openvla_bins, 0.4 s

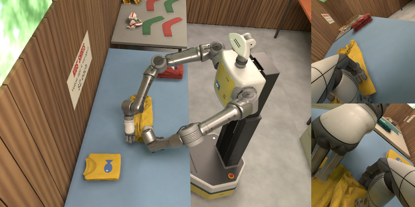R -159 229 1901, -4 62 79, 4 79 -61, 36, tips 14 24 134, 25 77 135, 7 77 135, -11 78 132. L -40 232 1902, -4 61 79, 5 79 -61, 37, tips 14 -24 134, 25 -77 135, 6 -77 136, -12 -78 131. Base. Camera 1590, 4 -67 -74

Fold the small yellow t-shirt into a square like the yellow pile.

128 126 129 128 128 128 13 130 151 121 127 114 124 128 121 126 128 123 128 128 127 130 128 128 128 50 128 121 127 128 131 128 128 131 128 128 132 128 128 128 128
